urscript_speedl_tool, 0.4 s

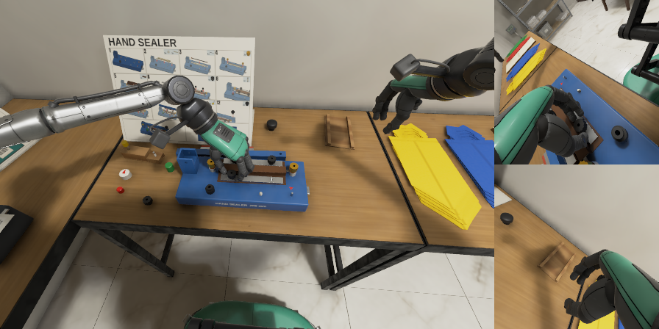R 311 321 373, 0 100 0, 5 0 100, 31, tips 15 24 124, 23 69 125, 6 70 125, -10 40 66, -21 39 60. L -44 421 303, -1 100 0, -94 -1 34, 26, tips 15 -26 124, 24 -67 125, 6 -67 125, -10 -40 66, -21 -39 60. Base. Head 4 43. Camera 494, -1 79 62, 100 1 0

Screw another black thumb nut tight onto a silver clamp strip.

speedl(in_tool([0.000, 0.000, 0.000, 0.00, 0.00, 0.00]), a=5) # right
rq_move(172) # right
set_thumb([0.000, 0.000, 0.000]) # right
set_index([0.000, 0.000, 0.000]) # right
set_middle([0.000, 0.000, 0.000]) # right
set_ring([0.000, 0.000, 0.000]) # right
set_little([0.000, 0.000, 0.000]) # right
speedl(in_tool([-0.001, 0.001, 0.000, 0.00, 0.02, -1.67]), a=5) # left
rq_move(184) # left
set_thumb([0.000, 0.000, 0.000]) # left
set_index([0.000, 0.000, 0.000]) # left
set_middle([0.000, 0.000, 0.000]) # left
set_ring([0.000, 0.000, 0.000]) # left
set_little([0.000, 0.000, 0.000]) # left
set_base([0.000, 0.000, 0.000])
set_head([0.00, 0.00])
